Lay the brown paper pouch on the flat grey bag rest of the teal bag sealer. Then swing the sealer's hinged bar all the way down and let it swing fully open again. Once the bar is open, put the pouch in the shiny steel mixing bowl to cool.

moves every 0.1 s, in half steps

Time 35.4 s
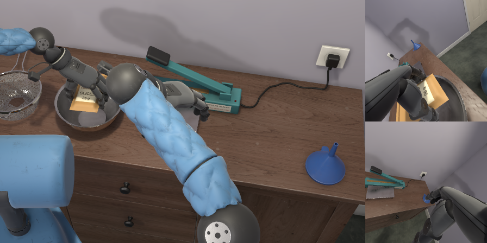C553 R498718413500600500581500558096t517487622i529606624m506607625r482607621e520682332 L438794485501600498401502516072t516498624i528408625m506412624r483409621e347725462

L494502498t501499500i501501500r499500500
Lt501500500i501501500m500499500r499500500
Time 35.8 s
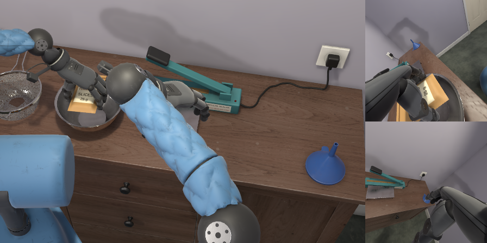C553 R498719413500600500581500558096t517487622i529606624m506607625r482607621e520682332 L437795485501600497401501516073t517499624i528408625m506411624r483409621e347725462

L500520498m500499500
L500542496
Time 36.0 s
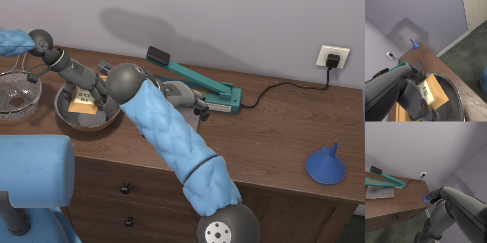C553 R498719413500600500581500558096t517487622i529606624m506607625r482607621e520682332 L437797485501600497401501516075t516500624i528406625m506411624r483409621e347726462

L498556496t501500500i500501500
L500558496
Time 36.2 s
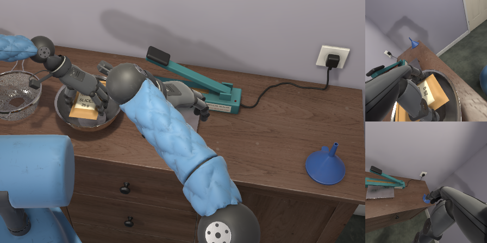C553 R498719413500600500581500558096t517487622i529606624m506607625r482607621e520682332 L437804485501600497401501516075t516500623i528406625m506411624r483409621e349728463

L500546498
L498530498
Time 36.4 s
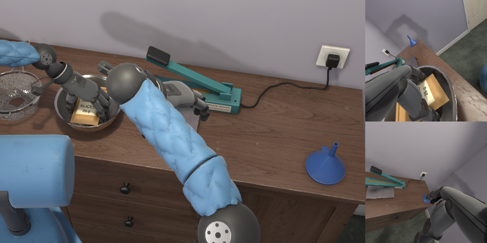C553 R498719413500600500581500558096t517487622i529606624m506607625r482607621e520682332 L437810485501600497401501516076t517501623i528407625m506411624r483409621e350730464

L498512496
hold
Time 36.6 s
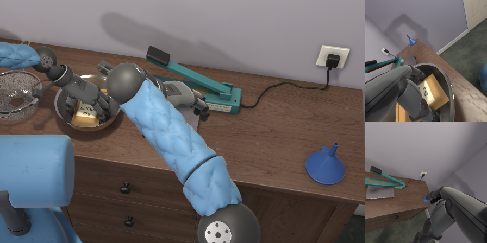C553 R498719413500600500581500558096t517487622i529606624m506607625r482607621e520682332 L437812485501600497401501516076t517501623i528406625m506411624r483409621e350731465

Lt500499500
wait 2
Lt500499500i500501500
Lt500501500i500499500r500499500
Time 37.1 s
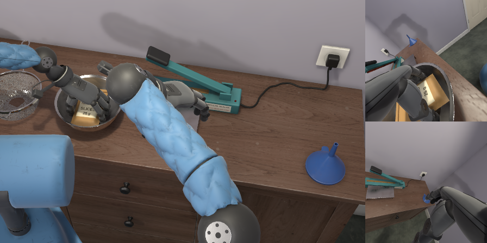C553 R498719413500600500581500558096t517487622i529606624m506607625r482607621e520682332 L437812485501600497401501516077t517502623i528406625m506411624r483409621e350731465

Li500498500m500498500r500498500
Lt500502500i500498500m500497500r500497500
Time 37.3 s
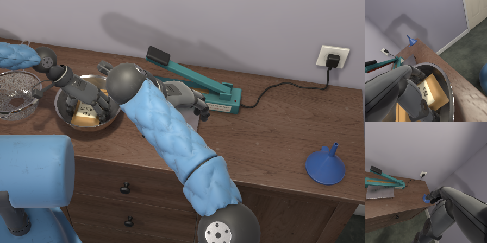C553 R498719413500600500581500558096t517487622i529606624m506607625r482607621e520682332 L437812485501600497401501516079t516503623i528405625m506410624r483408621e350731465

Lt500503500i500497500m500497500r500497500
Lt500505500i500495500m500493500r499493500
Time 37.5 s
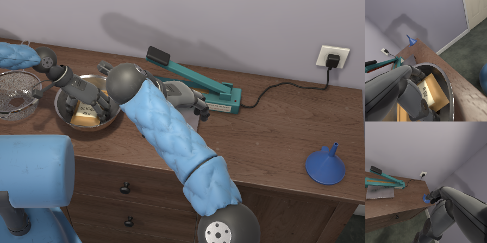C553 R498719413500600500581500558096t517487622i529606624m506607625r482607621e520682332 L437812485501600497401501516083t516505623i528402625m506408624r483405621e350731465

Lt500506499i500495500m500489500r499491500
Lt501504500i500495499
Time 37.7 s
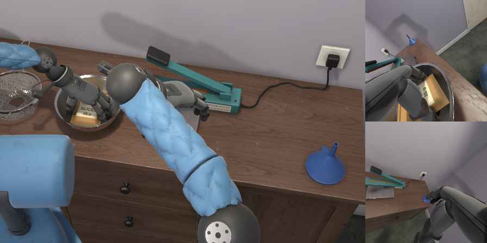C553 R498719413500600500581500558096t517487622i529606624m506607625r482607621e520682332 L437812485501600497401501516093t516509623i529398625m506400624r483399621e350731465

Li500498500
hold
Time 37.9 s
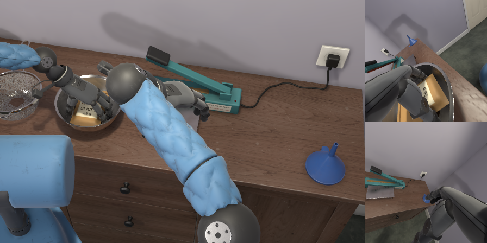C553 R498719413500600500581500558096t517487622i529606624m506607625r482607621e520682332 L437812485501600497401501516096t517510623i529397624m506398624r482397621e350731465

Lt500499500
L500494498
L500474498
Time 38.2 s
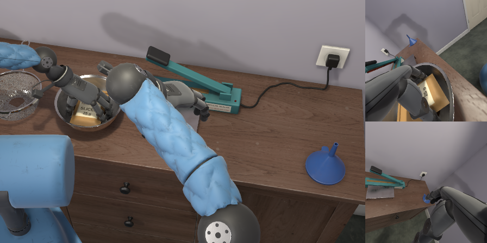C553 R498719413500600500581500558096t517487622i529606624m506607625r482607621e520682332 L437812485501600497401501516095t517509623i529397625m506397624r482397621e350731465

L500450498
L500428498502500500500
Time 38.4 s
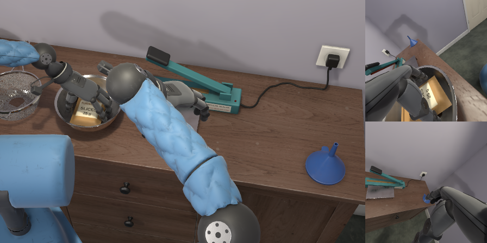C553 R498719413500600500581500558096t517487622i529606624m506607625r482607621e520682332 L437807485501600498401501516095t517509623i529397625m506397624r482397621e349729464

L498416496t500501500m500499500r500499500e487482487
L495410486t500504499i500497499m500496500r500496500e483480483
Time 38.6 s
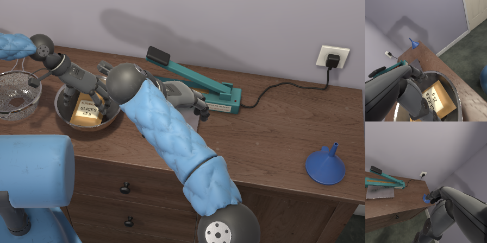C553 R498719413500600500581500558096t517487622i529606624m506607625r482607621e520682332 L437798485501600498401501517096t517510623i529397625m506397624r482397621e347726462

L489410475m500496500e475478477
L482414465e471472471
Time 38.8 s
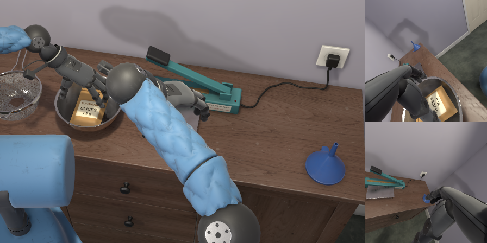C553 R498718413500600500581500558096t517487622i529606624m506607625r482607621e520682332 L436788483501600499401501516096t517512622i529395624m506394624r482394621e344723459

L478422457e475468469
L482442463
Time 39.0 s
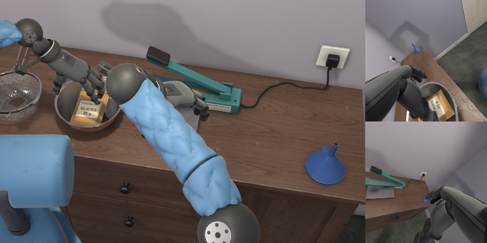C553 R498719413500600500581500558096t517487622i529606624m506607625r482607621e520682332 L433779478501600499401501516096t517513622i529394624m506393624r482393621e341719455

L489460475
L495478486
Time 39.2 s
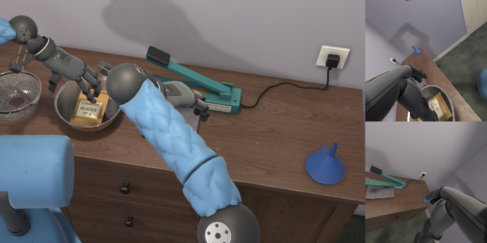C553 R498719413500600500581500558096t517487622i529606624m506607625r482607621e520682332 L432775475501600499401501516096t517513622i529394624m506393624r482393621e339717453

hold
hold
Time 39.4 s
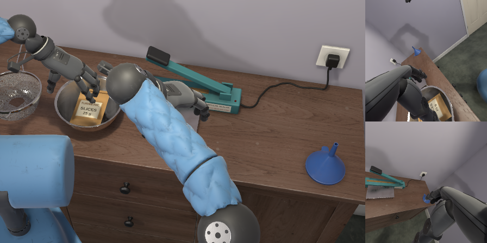C553 R498719413500600500581500558096t517487622i529606624m506607625r482607621e520682332 L432774475501600498401501516096t517513622i529394624m506393624r482393621e339717452

hold
hold
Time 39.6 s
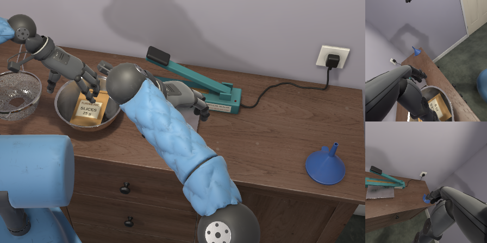C553 R498719413500600500581500558096t517487622i529606624m506607625r482607621e520682332 L432774475501600498401501516096t517513622i529394624m506393624r482393621e339717452

hold
hold
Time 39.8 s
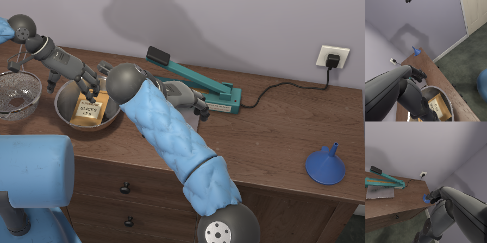C553 R498719413500600500581500558096t517487622i529606624m506607625r482607621e520682332 L432774475501600498401501516096t517513622i529394624m506393624r482393621e339717452

hold
hold
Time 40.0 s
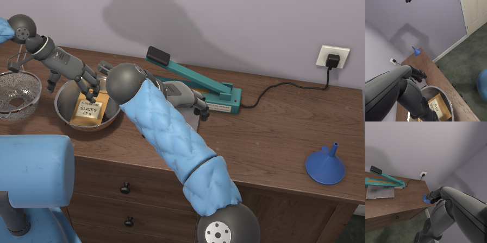C553 R498719413500600500581500558096t517487622i529606624m506607625r482607621e520682332 L432774475501600498401501516096t517513622i529394624m506393624r482393621e339717452

done
